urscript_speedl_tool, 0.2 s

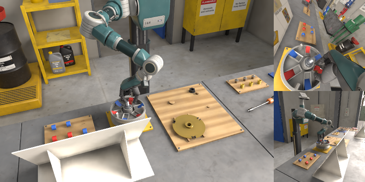R -55 718 846, 0 100 0, -98 0 19, 17, tips 15 24 124, 15 68 125, 6 45 65, -10 42 58, -22 41 53. Base. Camera 1670, -2 62 79, 100 3 0

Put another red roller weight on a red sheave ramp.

speedl(in_tool([-0.003, 0.002, -0.015, 0.00, 0.00, 0.00]), a=5)
rq_move(207)
set_thumb([0.000, -0.008, 0.000])
set_index([-0.003, 0.007, 0.001])
set_middle([0.000, -0.005, 0.020])
set_ring([0.001, -0.006, 0.017])
set_little([0.000, -0.001, 0.013])
set_base([0.000, 0.000, 0.00])
